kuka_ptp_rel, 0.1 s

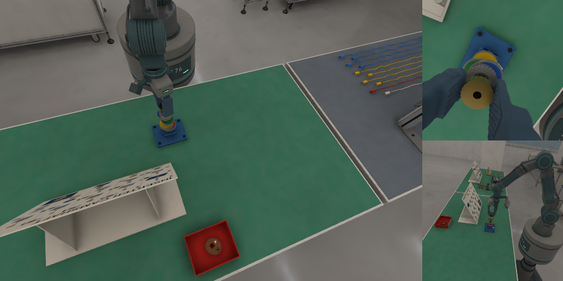R joints 31 19 121 0 40 -114, 410 -224 170, 0 1 -100, -99 12 0, 32. Torso joints 204. Base. Camera 828 -401 746, -33 34 -88, 62 78 7

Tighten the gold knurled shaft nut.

PTP_REL {A1 -0.42, A2 -0.09, A3 0.16, A4 0.18, A5 -0.08, A6 12.62}
GRIP(0.0)
